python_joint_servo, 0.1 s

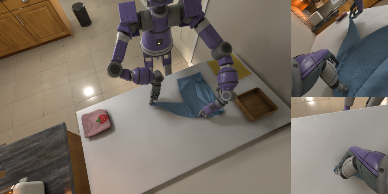R joints 85 31 -110 112 39 -83 -55, 412 -131 848, 75 -43 -50, -44 25 -86, 0, tips 16 39 123, 17 54 124, 7 45 63, -10 44 56. L joints 73 37 -72 47 -68 58 98, 548 243 817, 0 0 -100, -29 96 0, 49, tips 15 -3 125, 15 -91 126, 7 -43 74, -10 -40 66. Torso joints 493. Base. Camera 888 -149 1833, -47 -2 -88, 13 99 -9
right.servo_j([1.486, 0.533, -1.919, 1.960, 0.676, -1.444, -0.956])
right.gripper.move(0.000)
right.move_thumb(0.016, 0.039, 0.123)
right.move_index(0.017, 0.054, 0.124)
right.move_middle(0.007, 0.045, 0.063)
right.move_ring(-0.010, 0.044, 0.056)
left.servo_j([1.281, 0.651, -1.260, 0.824, -1.186, 1.010, 1.703])
left.gripper.move(0.049)
left.move_thumb(0.015, -0.003, 0.125)
left.move_index(0.015, -0.091, 0.126)
left.move_middle(0.007, -0.043, 0.074)
left.move_ring(-0.010, -0.040, 0.066)
torso.move(0.493)
base.move(0.000, 0.000, 0.000)

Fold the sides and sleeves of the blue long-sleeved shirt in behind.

right.move_thumb(0.020, 0.072, 0.105)
right.move_index(0.023, 0.024, 0.106)
right.move_ring(-0.010, 0.044, 0.055)
left.servo_j([1.280, 0.648, -1.260, 0.819, -1.185, 1.010, 1.698])
left.gripper.move(0.053)
left.move_thumb(0.015, 0.000, 0.125)
left.move_index(0.015, -0.094, 0.126)
left.move_ring(-0.010, -0.040, 0.065)
